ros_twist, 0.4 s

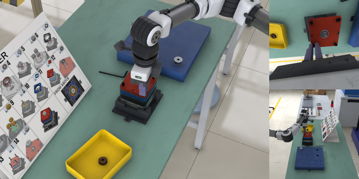R 668 278 117, 0 1 -100, 29 -96 -1, 8. Camera 203 979 1024, 39 -55 -73, -81 -59 1

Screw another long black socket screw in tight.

twist: {linear: {x: 0.000, y: 0.000, z: 0.000}, angular: {x: 0.00, y: 0.03, z: -2.04}}
gripper: {position: 0.000}
